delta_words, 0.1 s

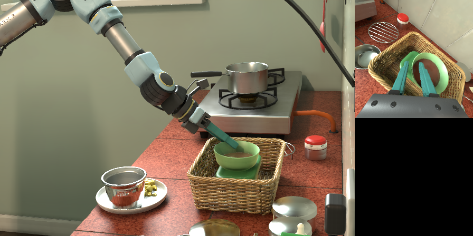R 104 509 1294, 73 68 5, 28 -23 -93, 28. Camera 627, -2 32 95, 100 7 0

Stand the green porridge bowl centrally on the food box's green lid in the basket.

R left 3 up 2 near 1
